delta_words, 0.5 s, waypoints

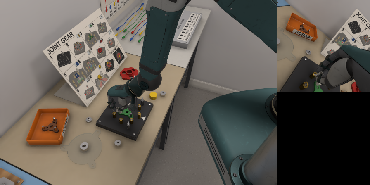R -80 635 532, -6 100 1, -85 -5 52, 4, tips 16 37 124, 24 56 125, 6 57 125. Base. Camera 733, 0 72 70, 100 -1 0

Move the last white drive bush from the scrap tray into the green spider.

R right 55 down 21 away 8 tipnear 1 cw 4 tipright 1 close 4t500509497i499496499m500495498 B500500500
